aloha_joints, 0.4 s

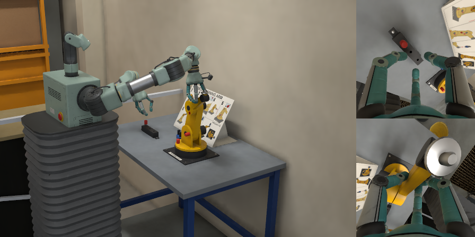R joints 114 26 -109 70 -123 127 -1, 588 -262 344, -3 -26 -96, -100 9 1, 16, tips 0 -24 146, 6 10 141, -5 10 142. L joints 48 31 -27 90 91 -122 -121, 613 256 139, 33 -17 -93, 93 -14 35, 42, tips 0 29 147, 25 -15 147, -25 -14 146. Torso joints 346. Base. Camera -849 -2006 1059, 57 75 -34, 80 -60 1
[0.844, 0.545, -0.475, 1.577, 1.593, -2.132, -2.103, 0.30, 0.000, 0.029, 0.147, 0.025, -0.015, 0.147, -0.025, -0.014, 0.146, 1.997, 0.458, -1.899, 1.215, -2.154, 2.218, -0.024, 0.11, 0.000, -0.024, 0.146, 0.006, 0.010, 0.141, -0.005, 0.010, 0.142, 0.346, 0.000, 0.000, 0.000]

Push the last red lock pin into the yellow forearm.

[0.799, 0.512, -0.442, 1.374, 1.474, -2.003, -2.323, 0.30, 0.000, 0.029, 0.147, 0.025, -0.015, 0.147, -0.026, -0.015, 0.146, 2.014, 0.447, -1.896, 1.209, -2.148, 2.228, -0.034, 0.00, 0.000, 0.005, 0.129, -0.012, -0.007, 0.124, 0.013, -0.007, 0.124, 0.346, 0.000, 0.000, 0.000]
